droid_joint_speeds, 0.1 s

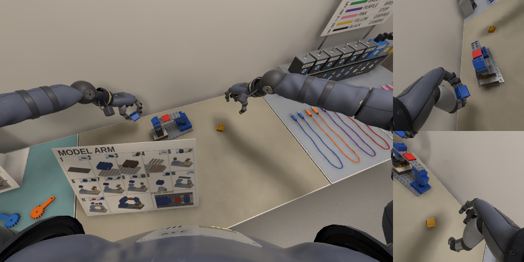R joints 77 44 -96 92 67 -40 21, 597 -146 158, 0 0 -100, 80 60 0, 45, tips 14 5 122, 15 88 122, 6 44 74, -10 40 66, -21 39 60. L joints 79 61 -106 91 97 -29 -20, 559 291 126, 0 0 -100, -74 67 0, 26, tips 15 -26 124, 23 -67 125, 7 -67 125, -10 -42 56, -22 -42 51. Torso joints 834. Base. Head 2 57. Camera 120 2 691, 54 2 -84, 3 -100 0

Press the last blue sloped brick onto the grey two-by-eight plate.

[0.00, 0.00, 0.00, 0.01, -0.01, 0.00, 0.01, 0.53, 0.000, 0.000, 0.000, 0.000, 0.000, 0.000, 0.000, 0.000, 0.000, 0.000, 0.000, 0.000, 0.000, 0.000, 0.000, 0.21, -0.44, -0.06, 0.13, -0.93, -0.10, 1.45, 0.88, 0.000, 0.000, 0.000, 0.000, 0.000, 0.000, 0.000, 0.000, 0.000, 0.000, 0.000, 0.000, 0.000, 0.000, 0.000, 0.000, 0.000, 0.000, 0.00, 0.00, 0.00]
